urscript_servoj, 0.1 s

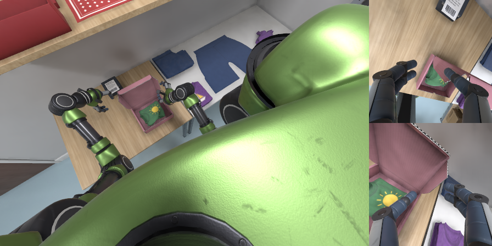R joints 0 -16 126 33 -81 34, 522 -152 1039, 87 6 -48, 36 -75 55, 54, tips 0 -36 145, 12 35 147, -12 35 146. L joints 3 16 105 46 -90 120, 605 150 1064, 21 -15 -97, 37 -90 22, 54, tips 0 36 146, 12 -35 147, -12 -36 147. Torso joints 732. Base. Camera 76 -29 1709, 26 -18 -95, -56 -83 0
servoj([-0.0030, -0.2718, 2.1967, 0.5697, -1.4066, 0.5862]) # right
rq_move(145) # right
set_thumb([0.000, -0.036, 0.145]) # right
set_index([0.012, 0.035, 0.147]) # right
set_middle([-0.012, 0.035, 0.146]) # right
servoj([0.0600, 0.2726, 1.8331, 0.8032, -1.5702, 2.0973]) # left
rq_move(145) # left
set_thumb([0.000, 0.036, 0.146]) # left
set_index([0.012, -0.035, 0.147]) # left
set_middle([-0.012, -0.036, 0.147]) # left
set_torso([0.732])
set_base([0.000, 0.000, 0.0000])

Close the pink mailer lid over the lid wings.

servoj([0.0448, -0.2204, 2.1922, 0.6288, -1.4896, 0.7197]) # right
set_thumb([0.000, -0.037, 0.146]) # right
servoj([0.0610, 0.2890, 1.7935, 0.8082, -1.5553, 2.0849]) # left
rq_move(144) # left
